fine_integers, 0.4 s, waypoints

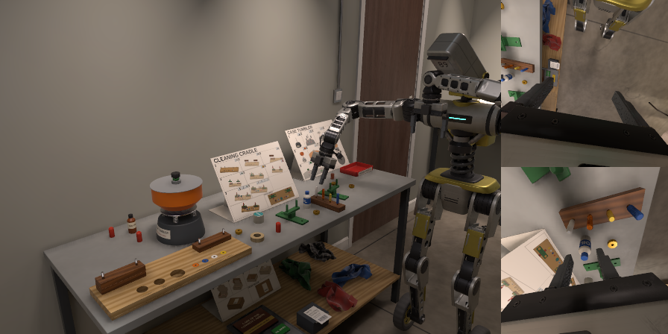R 440 -455 130, 29 -12 -95, 3 99 -12, 44. L 275 -38 393, 0 0 -100, 0 100 0, 110. Base. Camera 1807 674 773, -62 -72 -31, -75 66 -3
43990,-45454,12953,144,28368,-1774,4394,27527,-3762,39257,-31,31408,-42,11000,0,0,0

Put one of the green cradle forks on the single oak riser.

44166,-45435,12950,128,28429,-1798,4394,27684,-3774,39205,-32,31424,-42,11000,-2591,1,-1
